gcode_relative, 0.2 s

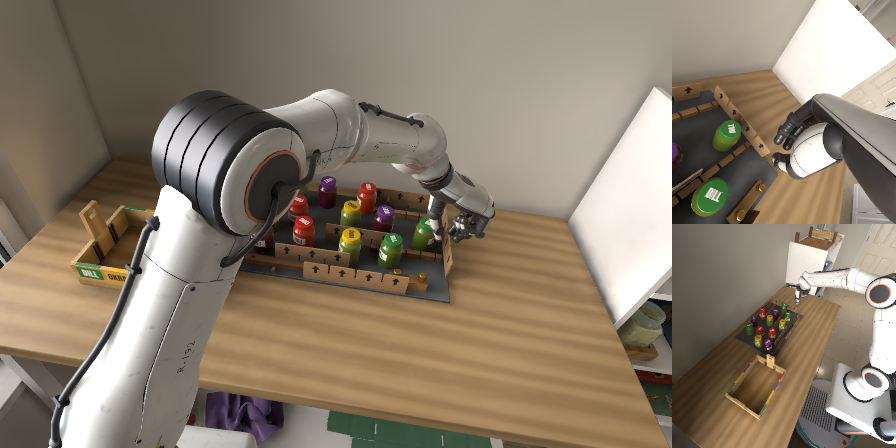R 619 -448 157, 1 -5 -100, 32 -95 5, 13, tips 22 48 176, 34 82 177, 9 83 177, -14 58 93, -30 56 84. Base. Camera -43 -206 743, 74 2 -67, 9 -99 7

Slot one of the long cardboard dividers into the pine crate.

G91 G1 X24.6 Y-14.0 Z-7.1 A-0.1 B-0.5 C-7.6 S8.8
M100 (thumb) -0.1 -1.1 1.8
M100 (index) 0.0 2.0 1.3
M100 (middle) 0.1 0.4 1.7
M100 (ring) 0.1 -1.2 -0.4
M100 (little) -0.4 -1.0 -0.3
